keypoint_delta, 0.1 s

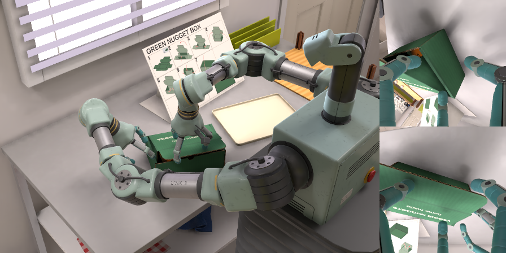R -9 1007 1148, -4 99 15, -100 -2 -9, 96, tips 0 -56 146, 49 28 147, -48 28 147. L -150 1069 1191, 54 82 21, -76 58 -29, 76, tips 0 46 146, 40 -23 146, -40 -23 146. Base. Camera 1164, 0 63 78, 100 0 0

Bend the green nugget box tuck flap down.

R498495497507498500498499510t500500500i499500501m500500500 L501500510496503497506499494t500500500i500500500m500500500 B500500500
